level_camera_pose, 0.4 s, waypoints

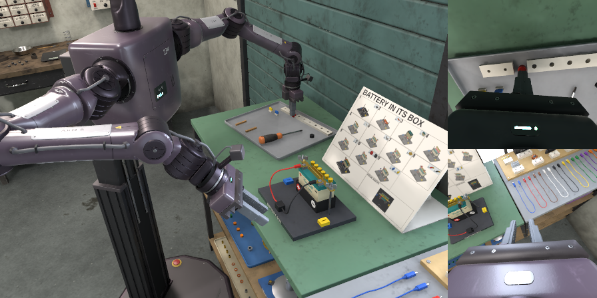R 34 547 614, 70 71 -4, -5 0 -100, 26. L 244 787 1545, 0 100 1, 34 0 -94, 0. Base. Camera 814, -4 52 85, 100 8 0
R509637404570571496495500400026 L561697636500600501534500406000 B500500500

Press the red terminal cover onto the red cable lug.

L558697634500600501534500406000
